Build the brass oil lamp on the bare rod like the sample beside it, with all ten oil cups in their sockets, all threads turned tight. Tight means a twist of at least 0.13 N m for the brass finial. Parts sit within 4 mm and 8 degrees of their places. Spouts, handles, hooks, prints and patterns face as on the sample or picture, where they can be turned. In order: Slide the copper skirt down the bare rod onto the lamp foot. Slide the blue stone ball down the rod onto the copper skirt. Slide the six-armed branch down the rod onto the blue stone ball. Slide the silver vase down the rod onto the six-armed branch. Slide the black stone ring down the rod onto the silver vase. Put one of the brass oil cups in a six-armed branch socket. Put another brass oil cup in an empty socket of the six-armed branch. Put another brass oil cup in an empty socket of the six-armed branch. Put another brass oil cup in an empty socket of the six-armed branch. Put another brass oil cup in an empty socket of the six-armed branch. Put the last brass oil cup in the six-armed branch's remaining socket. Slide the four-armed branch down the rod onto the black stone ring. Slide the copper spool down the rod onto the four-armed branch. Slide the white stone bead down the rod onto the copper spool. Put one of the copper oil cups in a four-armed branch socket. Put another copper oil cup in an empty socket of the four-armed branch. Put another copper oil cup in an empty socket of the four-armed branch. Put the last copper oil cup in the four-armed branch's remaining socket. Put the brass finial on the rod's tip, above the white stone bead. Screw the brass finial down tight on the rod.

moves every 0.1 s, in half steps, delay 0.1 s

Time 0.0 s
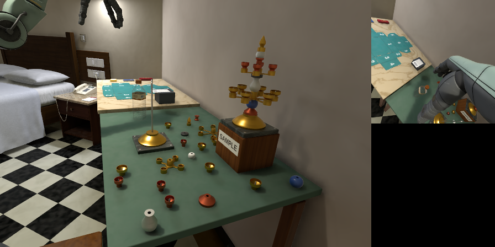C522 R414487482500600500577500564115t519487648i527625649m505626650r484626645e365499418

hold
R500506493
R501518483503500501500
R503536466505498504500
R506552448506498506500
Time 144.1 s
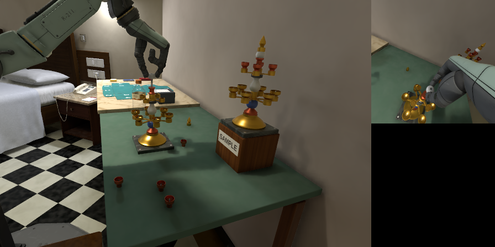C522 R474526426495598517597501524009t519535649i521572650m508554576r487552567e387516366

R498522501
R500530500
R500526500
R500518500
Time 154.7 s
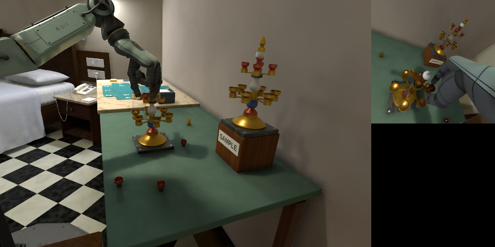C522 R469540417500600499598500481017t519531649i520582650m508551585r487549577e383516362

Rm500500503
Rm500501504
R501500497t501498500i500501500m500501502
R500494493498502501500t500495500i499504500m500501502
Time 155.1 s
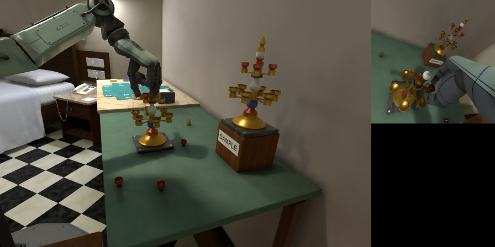C522 R469540417500600499598500481017t519530649i520582650m508552589r487548580e383516362

R501490486497502502500
R500494472495504503500
R502504457491504505500i500501500
R507520438491506508500
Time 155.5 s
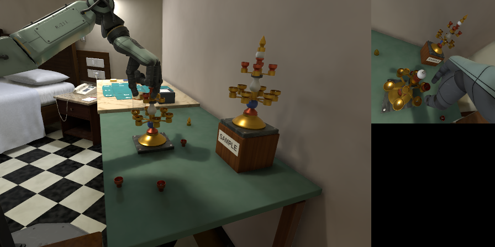C522 R469539411497600495598502479024t519526649i519586650m508552590r487548580e383516362

R513532425489508509500
R521544422488508507500
R528550425489508504500
R532554429489508502500
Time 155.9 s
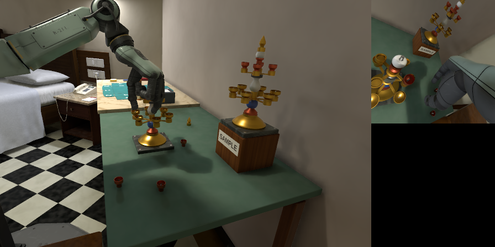C522 R474548394491599488596506473024t519526649i520586650m508552590r487548580e379516362

R534556431489506502500
R531558430489506502500
R528558430490506499500
R526560431491504496500
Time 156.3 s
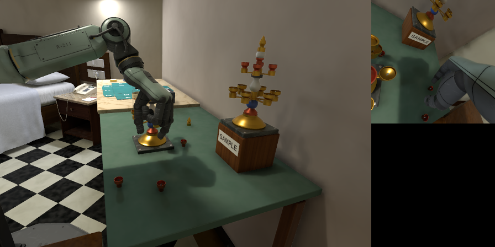C522 R480559380488598483595506468024t519526649i520586650m508552590r487548580e379516363

R525560432492504495500
R523558437492504495500
R520554448492502495500
R516544467494502494500
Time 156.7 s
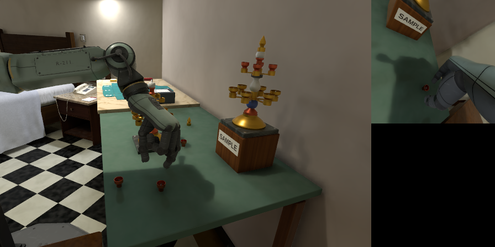C522 R486574365489597477594502465024t519526649i520586650m508552590r487548580e378516364

R509530483
R503516493
hold
hold
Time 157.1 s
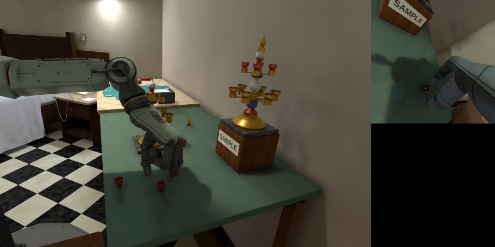C522 R487578362491597476593500464024t519526649i520586650m508552590r487548580e378516365

hold
R506512499t500504500i500495500
R510524497t500505500i500494500
R508526498t501505500i501494500
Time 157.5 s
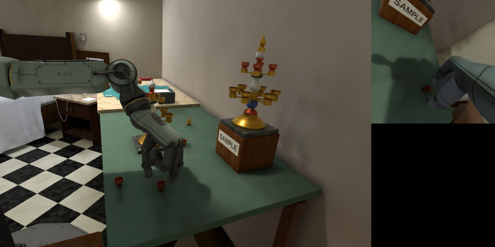C522 R488580362491597476594500465021t519528649i520584650m508552590r487548580e379516365

R503524498t500504500i501494500
R502514499t500504500i501494500
R500504500t500504500i500494500
Rt500504500i500494500
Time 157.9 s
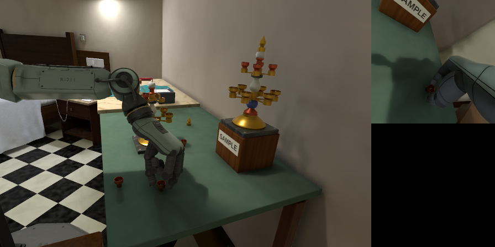C522 R488584362491597476593500464011t519534649i521575650m508552590r487548580e380516365

Rt500504500i501494500
Rt500501499i500497499
Rt501505499i501494498m500500498r500500498
Rt501510498i501491497m500499496r500500496
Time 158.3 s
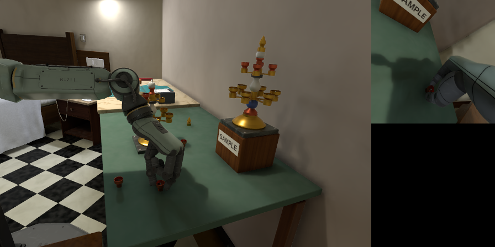C522 R488584362491597476594500465009t519534649i521572650m508552589r487548579e380516365

Rt501511497
R501498502t501512497i502489497m500500496r500500496
R502486508500498500500m500500496r500500497
R503470517500494500500m500500496r500500497
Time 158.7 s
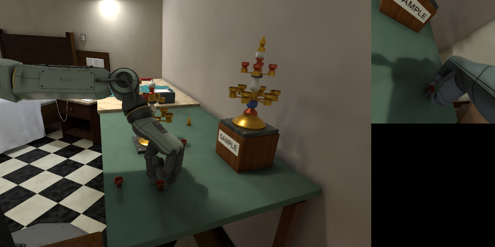C522 R488584362491597476594500465007t519536648i521572650m508552585r487548575e380516365

R503452536503490501500m500500496r500501497
R505438555504488502500
R508432568504486502500t502510498m500500496r500501497
R509432574504486502500
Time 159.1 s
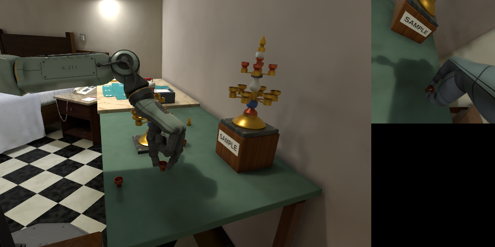C522 R490570373493597477596501474007t519536649i522572650m508552580r487549571e381516365

R508434577504486502500m500501497r500501497
R509434581504486502500
R509436581504486502500
R510438583502486503500t502511497i501490497m500501499r499501499
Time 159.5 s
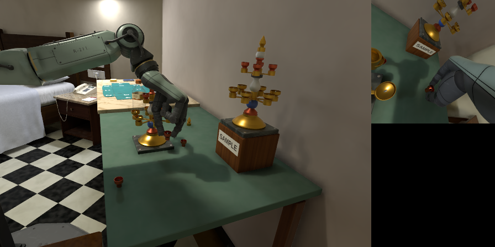C522 R491556391494598479599502484008t519536649i522572650m508553577r487550568e388516367

R511440584500486504500
R510444587499486503500
R508448591498486501500
R503450591498486501500
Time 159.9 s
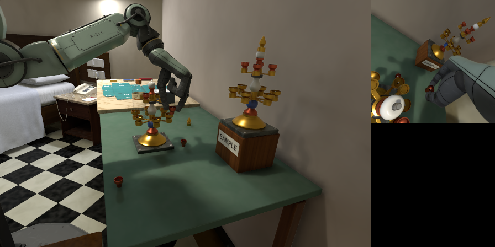C522 R493543410496597477600503495008t520536649i521572650m508554576r486551567e399516374

R495456594497486499500
R484464594497486499500
R464472584497486499500
R448480573499486498500
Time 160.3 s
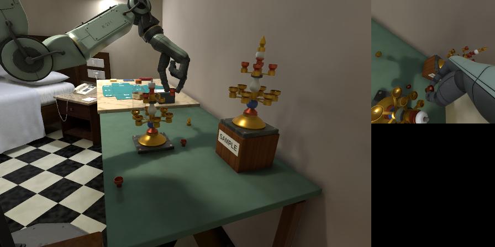C522 R490536428499597474600502504008t520536649i521572650m508554576r486551567e404514382

R443490545501488497500
R446500518501488497500
R462512499502490499500
R481518495502494499500
